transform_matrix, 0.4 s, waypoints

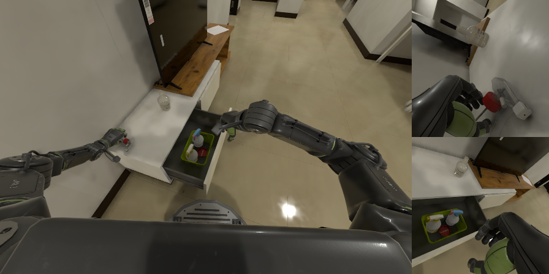R 418 -69 690, -1 0 -100, 94 35 -1, 34, tips 15 22 125, 21 71 126, 4 71 125, -13 72 121, -27 74 109. L 544 530 435, 44 28 -85, -85 45 -29, 26, tips 15 -26 124, 21 -67 125, 4 -68 125, -13 -68 122, -27 -70 109. Base. Camera 93 4 1138, 57 2 -82, 4 -100 0
right matrix: -0.347 0.938 -0.007 0.418 0.938 0.347 -0.003 -0.069 -0.001 -0.008 -1.000 0.690; gripper: 0.034; thumb: 0.015 0.022 0.125; index: 0.021 0.071 0.126; middle: 0.004 0.071 0.125; ring: -0.013 0.072 0.121; little: -0.027 0.074 0.109
left matrix: -0.301 -0.846 0.439 0.544 -0.848 0.448 0.284 0.530 -0.437 -0.287 -0.852 0.435; gripper: 0.026; thumb: 0.015 -0.026 0.124; index: 0.021 -0.067 0.125; middle: 0.004 -0.068 0.125; ring: -0.013 -0.068 0.122; little: -0.027 -0.070 0.109
base: 0.000 0.000 0.000

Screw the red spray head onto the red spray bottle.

right matrix: -0.347 0.938 -0.006 0.418 0.938 0.347 -0.003 -0.069 -0.001 -0.007 -1.000 0.690; gripper: 0.036; thumb: 0.015 0.020 0.125; index: 0.021 0.073 0.126; middle: 0.004 0.074 0.125; ring: -0.013 0.074 0.121; little: -0.027 0.076 0.109
left matrix: -0.300 -0.847 0.438 0.545 -0.847 0.448 0.286 0.531 -0.439 -0.285 -0.852 0.434; gripper: 0.025; thumb: 0.015 -0.029 0.124; index: 0.021 -0.065 0.125; middle: 0.004 -0.066 0.125; ring: -0.013 -0.065 0.122; little: -0.027 -0.067 0.109
